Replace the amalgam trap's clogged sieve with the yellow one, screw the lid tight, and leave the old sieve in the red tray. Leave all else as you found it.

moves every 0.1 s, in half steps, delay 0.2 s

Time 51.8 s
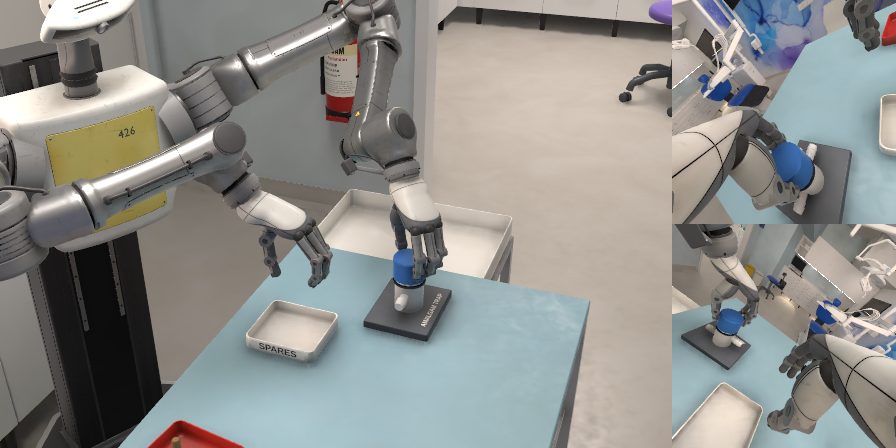C530 R486684539510599496592490463059t512513634i525588636m507589635r489589631e390638494 L535699567501600501463500593049t513482634i525415635m506417635r489423631e520616672

L492500499500564500500t502453483e517532488
L492500499500568500500t502453483e526552485
L492500499502570502500t502453483e527558477
L492500501502578502500t502453483
L492498501502594500500t502453483
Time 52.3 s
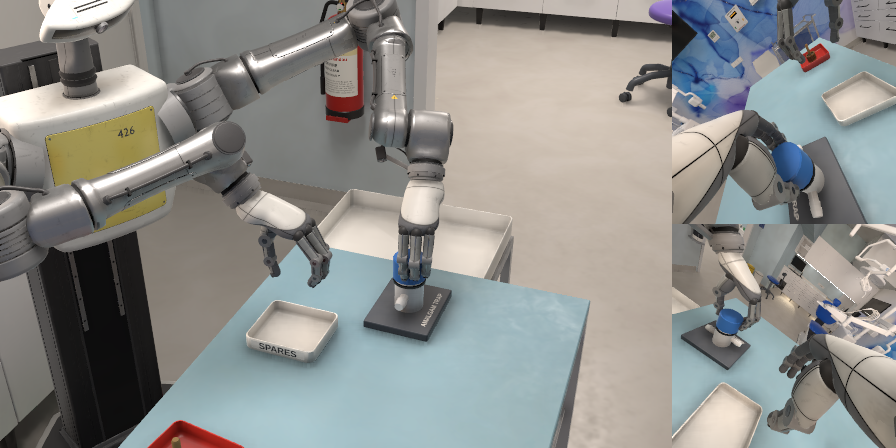C530 R486684539510599496592490463059t512513634i525588636m507589635r489589631e390638494 L535699566501600499525500597049t513482634i526415635m506417635r489423631e521620672

L492498503502606500500t502453483
L492498503502612500500t502453483e518540393
L491498505502608500500t500475494i498516497m501508498e508526388
L493498505502598500500t500501500i500501500m500501500
L495498506504576498500i500499500m500499500r500499500
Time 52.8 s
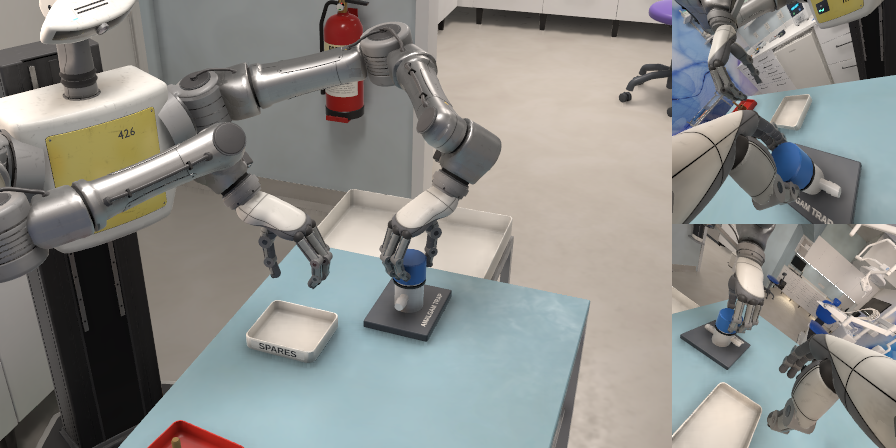C530 R486684539510599497592490463059t512513634i525588636m507589635r489589631e390638494 L535699565500600499593500538049t513482634i525415635m506417635r489423631e527632654

L497498506504544498500
L499498506502518498500t500499500i500499500m500499500r500498500
Lt500499500i500499500r500498500
L496498500500480498500t500503500i500495500m500496500r500495500
L496498500500442500500t499507500i500492500m501492500r500489500e504490537
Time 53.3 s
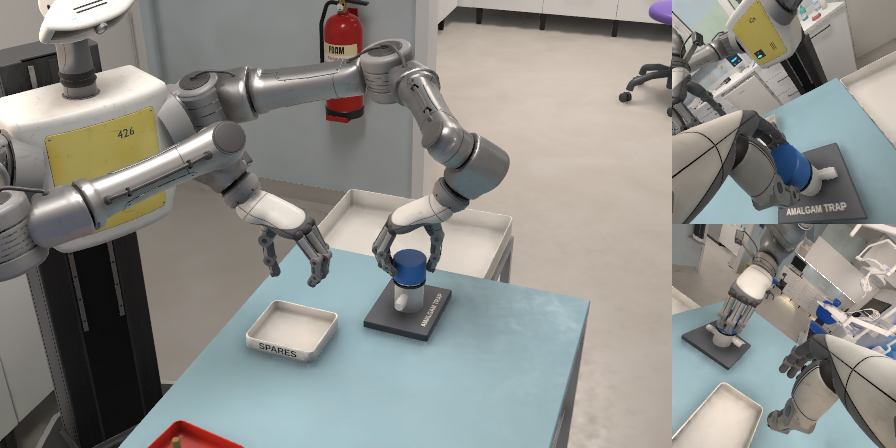C530 R486684539510599496592490463059t512513634i525588636m507589635r489589631e390638494 L534699566500600499600500491055t513485634i525413636m506414636r489421632e527636639

L498498502500412500500r500489500
L498496502500398500500t500502500i499498500m500497500r500493500e497476588
L498496502498392500500t500499500i499501500m500501500
L498496502498388500500t500498500i500503500m500503500
L496496502498398500500i500503500e480464572
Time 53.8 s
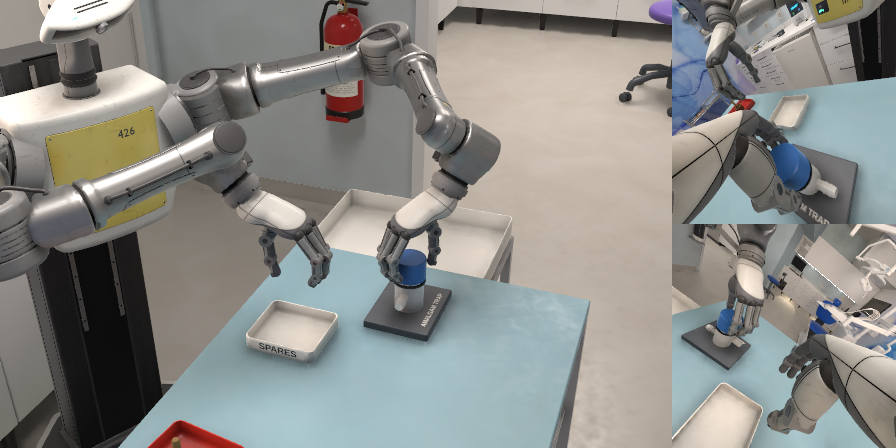C530 R486684539510599497592490463059t512513634i525588636m507589635r489589631e390638494 L535700566501600501583499556068t512491634i525406636m506407636r489409632e527632654

L496496500496414500500t500499500
L496496500496422500500e480462532
L496496500498426500500
L494496499498430500500
L492498501498432500500e500510514
